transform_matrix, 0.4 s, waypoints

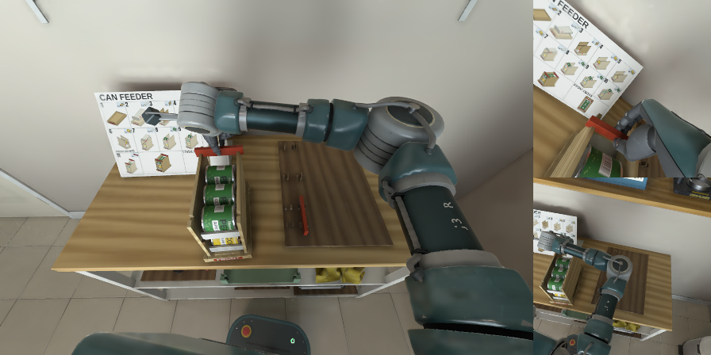R 517 214 1055, 2 1 -100, 98 20 2, 6, tips 15 35 124, 23 55 126, 7 56 125, -10 43 56, -22 42 51. Base. Head 9 52. Camera 129 12 1449, 61 10 -79, 16 -99 0
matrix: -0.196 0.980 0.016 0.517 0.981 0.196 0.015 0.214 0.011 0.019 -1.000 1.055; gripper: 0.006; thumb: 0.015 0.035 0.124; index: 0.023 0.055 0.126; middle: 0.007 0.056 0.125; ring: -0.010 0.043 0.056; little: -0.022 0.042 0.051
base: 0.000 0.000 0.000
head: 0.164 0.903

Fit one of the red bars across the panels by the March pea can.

matrix: -0.198 0.980 0.017 0.516 0.980 0.198 0.014 0.214 0.011 0.019 -1.000 1.040; gripper: 0.000; thumb: 0.021 0.068 0.109; index: 0.019 0.035 0.116; middle: 0.006 0.042 0.118; little: -0.021 0.041 0.051
